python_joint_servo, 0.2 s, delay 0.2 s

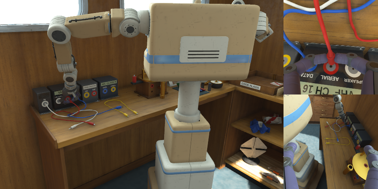R joints 72 43 -35 105 -83 42 142, 319 -117 451, -26 86 -44, 93 34 11, 126, tips 0 -74 146, 0 74 147. L joints 29 88 -89 93 0 -14 31, 298 615 50, 50 16 -85, -51 85 -14, 8, tips 0 13 129, 0 -11 130. Torso joints 621. Base. Camera -967 343 562, 93 -11 -35, -11 -99 2
right.servo_j([1.252, 0.756, -0.618, 1.839, -1.445, 0.732, 2.473])
right.gripper.move(0.126)
right.move_thumb(0.000, -0.074, 0.146)
right.move_index(0.000, 0.074, 0.147)
left.servo_j([0.511, 1.544, -1.545, 1.630, 0.005, -0.253, 0.539])
left.gripper.move(0.008)
left.move_thumb(0.000, 0.013, 0.129)
left.move_index(0.000, -0.011, 0.130)
torso.move(0.621)
base.move(0.000, 0.000, 0.000)

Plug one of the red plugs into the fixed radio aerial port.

right.servo_j([1.252, 0.755, -0.619, 1.837, -1.445, 0.731, 2.473])
left.servo_j([0.519, 1.534, -1.536, 1.606, -0.013, -0.232, 0.532])
left.gripper.move(0.000)
left.move_thumb(0.000, 0.004, 0.124)
left.move_index(0.000, 0.005, 0.120)
